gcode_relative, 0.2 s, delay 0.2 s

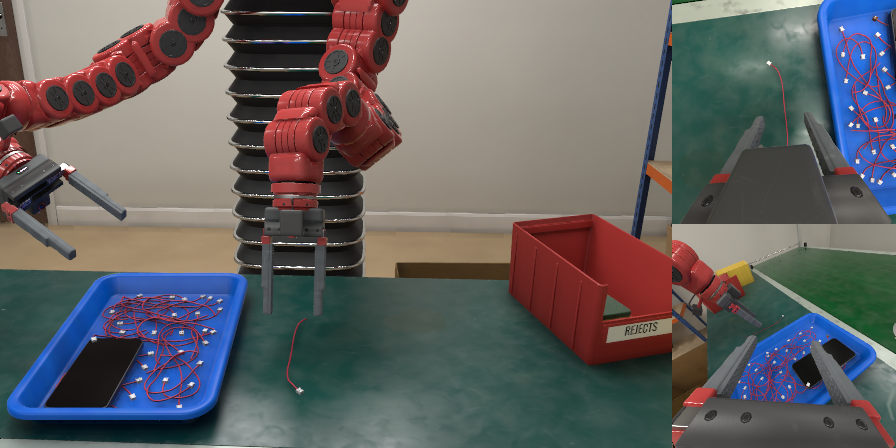R 687 -197 177, 34 83 -43, 82 -49 -30, 80. L 679 71 63, 38 0 -92, -2 -100 0, 59. Camera 1528 174 524, -93 -5 -37, -5 100 0

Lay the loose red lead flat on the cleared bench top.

T2 G91 G1 X4.1 Y-0.2 Z-13.5 A-0.1 B-0.3 C0.0 S17.6
